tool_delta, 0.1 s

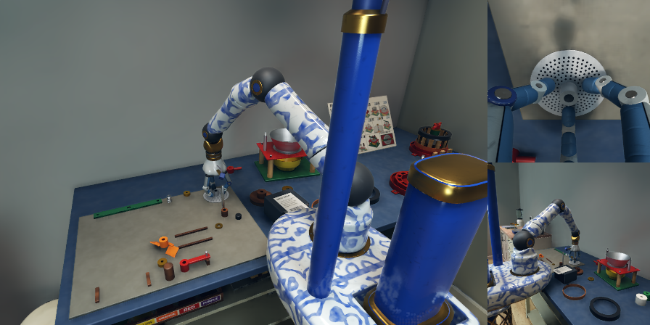R -111 655 1000, 1 100 0, -99 1 13, 38, tips 0 -27 146, 24 13 146, -23 13 146. Base. Camera 686, 0 47 88, 100 0 0

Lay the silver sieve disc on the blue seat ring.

R500500500500500500499t500503500i498499500m502499500 B500500500
